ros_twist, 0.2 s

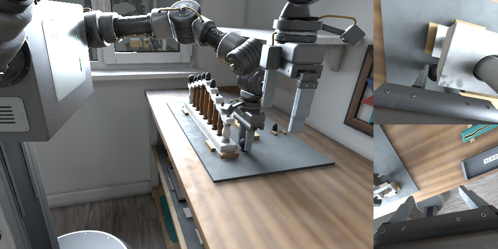R 577 -248 1035, 0 0 -100, 0 -100 0, 110. L 627 37 814, 0 0 -100, -19 98 0, 33. Base. Camera 372 -642 1187, 9 91 -41, 100 -8 3

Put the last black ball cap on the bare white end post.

right_twist: {linear: {x: 0.000, y: 0.000, z: 0.000}, angular: {x: 0.00, y: 0.00, z: 0.00}}
right_gripper: {position: 0.110}
left_twist: {linear: {x: 0.001, y: 0.000, z: 0.052}, angular: {x: 0.00, y: 0.00, z: 0.00}}
left_gripper: {position: 0.000}
cmd_vel: {linear: {x: 0.000, y: 0.000}, angular: {z: 0.00}}
